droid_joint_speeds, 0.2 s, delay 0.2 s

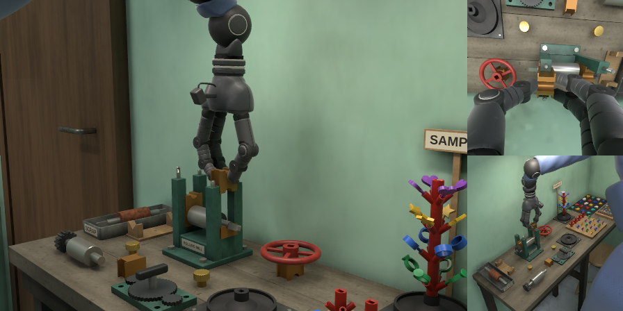R joints 131 23 -118 106 -67 34 71, 713 -49 998, -1 5 -100, -18 98 5, 21, tips 0 -22 176, 15 22 178, -15 22 177. Torso joints 499. Camera 226 -844 1172, 53 83 -15, 84 -54 -1

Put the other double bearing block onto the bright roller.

[0.00, -0.01, -0.06, 0.02, 0.07, -0.03, 0.03, 0.96, 0.000, 0.000, 0.000, 0.000, 0.000, 0.000, 0.000, 0.000, 0.000, 0.005]
